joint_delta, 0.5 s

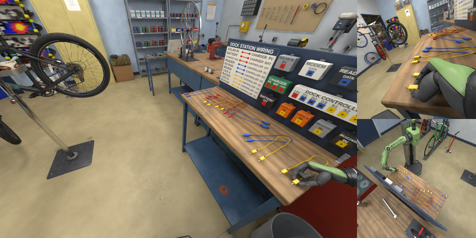R joints -48 88 50 87 113, 279 -537 12, -15 76 -63, 98 20 1, 2, tips 16 34 123, 16 59 124, 6 44 69, -10 40 61. Torso joints 641. Base. Head -8 39. Camera 134 -13 527, 76 -11 -63, -15 -99 0

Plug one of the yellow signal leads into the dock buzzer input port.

R500500500500500498t501512497i502488496m500500494r500502495 B500500500
